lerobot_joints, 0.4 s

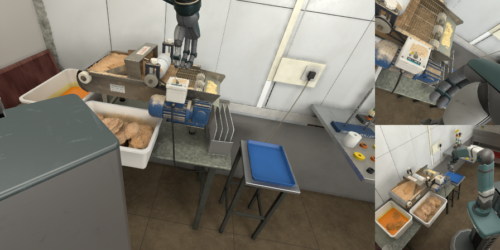R joints 79 11 108 42 -8, 155 -461 1250, -14 28 -95, 28 -91 -31, 29, tips 15 25 124, 21 69 125, 4 69 126. Torso joints 815. Base. Camera -258 -65 1465, 53 -60 -60, -68 -72 12
{"j1.pos": 79.4, "j2.pos": 10.9, "j3.pos": 108.4, "j4.pos": 41.6, "j5.pos": -8.1, "grip.pos": 31, "thumb_x.pos": 14.8, "thumb_y.pos": 24.5, "thumb_z.pos": 124.4, "index_x.pos": 21.1, "index_y.pos": 68.8, "index_z.pos": 125.2, "middle_x.pos": 4.2, "middle_y.pos": 69.1, "middle_z.pos": 125.7, "t1.pos": 815.2, "forward.pos": 0.0, "left.pos": 0.0, "turn_left.pos": 0.0}

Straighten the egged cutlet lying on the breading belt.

{"j1.pos": 79.4, "j2.pos": 11.0, "j3.pos": 108.4, "j4.pos": 41.6, "j5.pos": -8.1, "grip.pos": 31, "thumb_x.pos": 15.0, "thumb_y.pos": 24.0, "thumb_z.pos": 124.3, "index_x.pos": 21.1, "index_y.pos": 69.0, "index_z.pos": 125.3, "middle_x.pos": 3.7, "middle_y.pos": 68.8, "middle_z.pos": 124.8, "t1.pos": 815.2, "forward.pos": 110.4, "left.pos": 0.3, "turn_left.pos": 0.4}
